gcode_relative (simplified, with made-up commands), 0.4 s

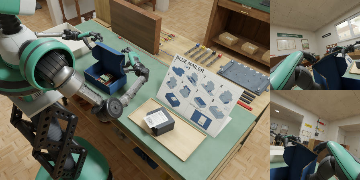R 506 -107 1028, 8 82 -56, 55 44 71, 74, tips 15 2 124, 24 91 126, 7 91 125, -10 40 66, -22 39 59. L 498 125 1030, 12 -82 -55, -57 40 -72, 75, tips 15 -2 125, 24 -91 125, 6 -91 125, -10 -40 66, -21 -39 60. Base. Camera -266 -876 1847, 53 47 -71, 66 -75 0

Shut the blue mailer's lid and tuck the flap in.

T1 G91 G1 X-10.8 Y13.6 Z-0.7 A9.0 B-1.0 C-5.3 S74.3
T1 M100 (thumb) 0.0 1.0 -0.4
T2 G91 G1 X-10.3 Y-12.3 Z-1.2 A-7.7 B-1.7 C4.5 S73.8
T2 M100 (thumb) -0.2 -1.2 0.1
